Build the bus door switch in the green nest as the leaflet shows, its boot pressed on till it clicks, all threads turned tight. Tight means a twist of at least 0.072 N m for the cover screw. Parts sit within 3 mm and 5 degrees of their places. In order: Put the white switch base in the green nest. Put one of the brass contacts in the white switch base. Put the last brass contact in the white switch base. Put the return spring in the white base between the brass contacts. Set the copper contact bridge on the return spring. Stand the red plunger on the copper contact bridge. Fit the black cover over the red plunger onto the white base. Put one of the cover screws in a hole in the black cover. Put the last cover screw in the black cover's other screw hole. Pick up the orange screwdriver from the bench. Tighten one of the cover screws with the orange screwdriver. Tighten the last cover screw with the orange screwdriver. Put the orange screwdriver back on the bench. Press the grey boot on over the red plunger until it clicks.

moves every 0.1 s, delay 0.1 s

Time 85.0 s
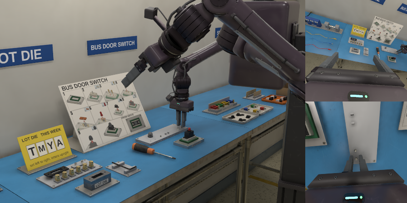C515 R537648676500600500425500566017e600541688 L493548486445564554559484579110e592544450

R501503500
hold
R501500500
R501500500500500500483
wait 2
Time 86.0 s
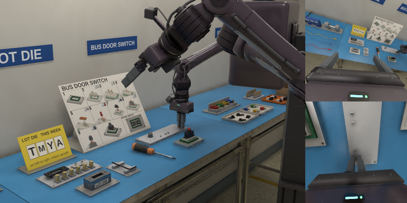C515 R537649676500600500425500566008e600541687 L493548486445564554559484579110e592544450

hold
R501496500
R501492499
R501486497
R502481492
R502478483
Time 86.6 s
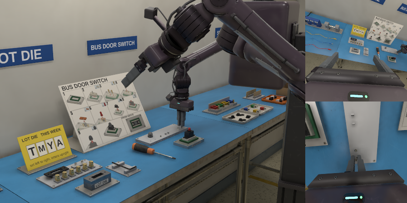C515 R537644675500600500425500566008e601539688 L493548487445564554559484579110e592544450

R501477473
R501478463
R502481455
R502484450e481498496
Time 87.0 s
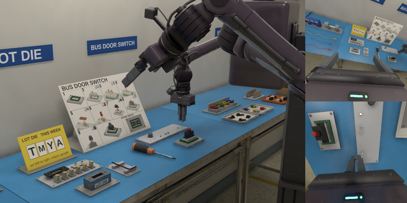C515 R537635661500600500425500566008e599538688 L493548487445564554559484579110e592544450

R501488449e474496494
R501494451e470497491
R502500454e468496489
R502506461e470500487
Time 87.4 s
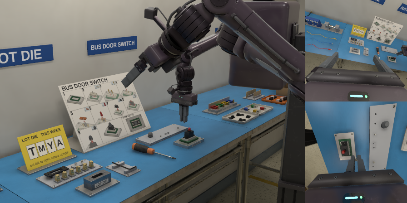C515 R537631640500600500425500566008e587536685 L493548486445564554559484579110e592544450

R502512471e477505488
R502516483
R502517494
R502513499
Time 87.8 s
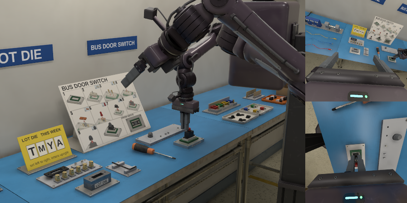C515 R537637628500600500425500566008e580539681 L492548486445564554559484579110e592545450

R501508501
R501504501500501500500
R501502500
R501501500
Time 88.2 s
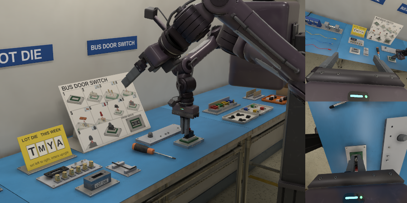C515 R537640629500600500425500566008e580540680 L493548486445564554559484579110e592545450

hold
hold
hold
hold
hold
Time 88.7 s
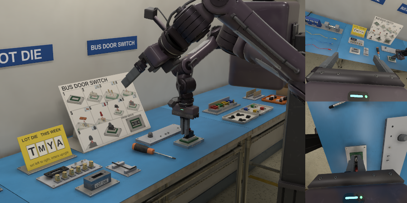C515 R537640628500600500425500566008e580540680 L493548486445564554559484579110e592545450

hold
R502501501
R502502501500499501500
R503503502
R503502502
R502502501
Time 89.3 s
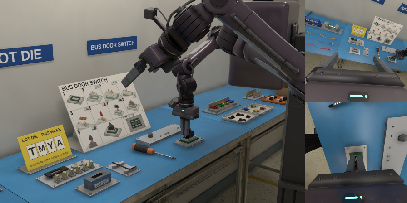C515 R538641629499600500424499565008e581541681 L493548486445564554559484579110e592545450

R501503501
R501503500
R501503500
hold
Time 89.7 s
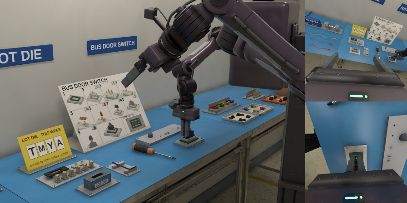C515 R538643629499600500424499566008e580541680 L492548486445564554559484579110e592545450

hold
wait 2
R501501501
R501502501
hold
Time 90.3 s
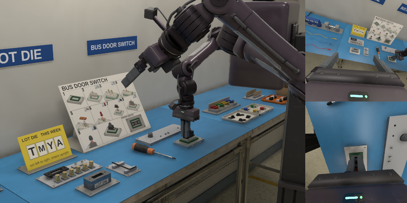C515 R538644629499600500425499566008e580542680 L493548486445564554559484579110e592545450

R502500500
hold
hold
R501500500
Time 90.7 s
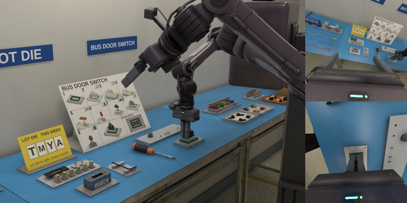C515 R538644629500600500424499566008e580542680 L493548486445564554559484579110e592545450

R501500500500500500510
R501500500500500500507
hold
hold
hold
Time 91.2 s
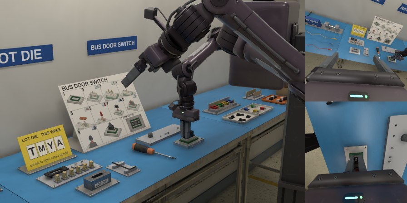C515 R538644629500600500424500566015e580542680 L493548486445564554559484579110e592545450

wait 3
R502496501
R501492501
R501486501
R501482502500500500503
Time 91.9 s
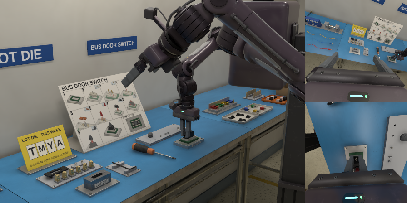C515 R538642629500600500424500565015e581540681 L493548486445564554559484579110e592545450

R501479511
R499480522
R498488536
R498497545
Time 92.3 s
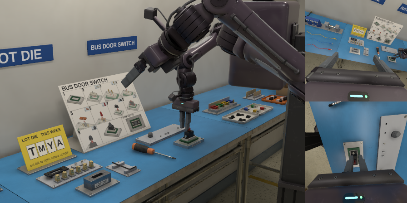C515 R537633636500600500424499565018e587535685 L492548486445564554559484579110e592545450

R497503549
R497508549
R497511546
R498513540
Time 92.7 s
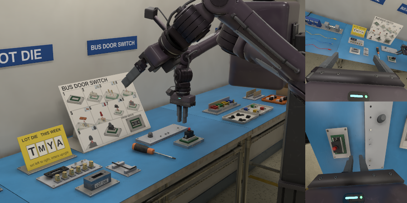C515 R536636657500600500424500565018e595534688 L493548487445564554559484579110e592545450

R498513533
R499514527
R499514519
R500513511
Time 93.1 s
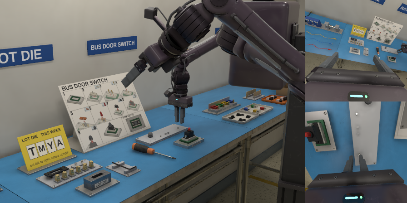C515 R535642671500600500424500566018e596535688 L493548486445564554559484579110e592545450

R501510504
R501506500
R500503499
R501502500
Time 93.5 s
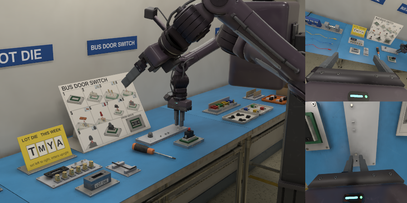C515 R534646673500600500424500565018e595537687 L493548486445564554559484579110e592545450

hold
hold
hold
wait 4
R501501500499501500500
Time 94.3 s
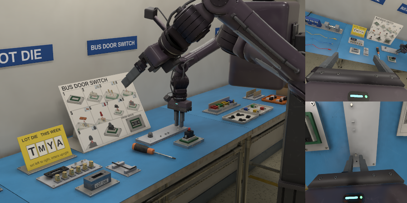C515 R534646673500600500424500565018e595537687 L493548486445564554559484579110e592545450

R501503499
R500504499
R501503499
R501503500e496499499
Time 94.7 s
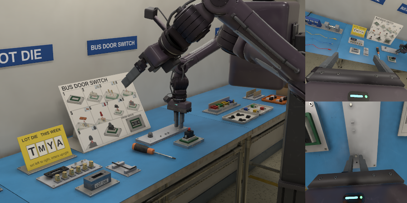C515 R534648672500600499425500566018e595538687 L493548486445564554559484579110e592545450

R501502500
R501501500
hold
R501500500500500500482
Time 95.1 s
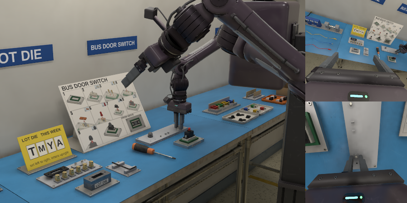C515 R534649672500600499425500566018e594537687 L493548486445564554559484579110e592544450

hold
hold
hold
hold
hold
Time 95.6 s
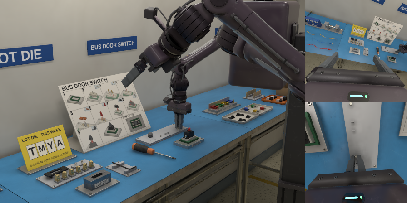C515 R534649672500600499425500566008e594537687 L493548486445564554559484579110e592545450

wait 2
R501497500
R502493499
R503489496
R506486490
